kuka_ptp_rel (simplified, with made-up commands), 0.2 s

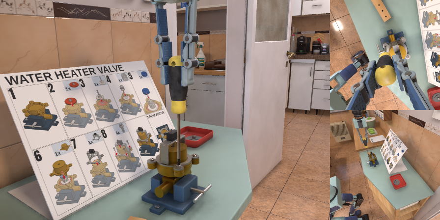R joints -5 21 38 79 -13 85 -36, 443 265 1106, 0 0 -100, 98 -20 0, 31. Torso joints 284. Base. Camera 240 718 1157, 44 -87 -23, -90 -44 -3

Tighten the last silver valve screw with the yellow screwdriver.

PTP_REL {A1 -2.22, A2 -0.32, A3 -3.10, A4 -0.21, A5 1.05, A6 -0.17, A7 24.15}
GRIP(22.1)
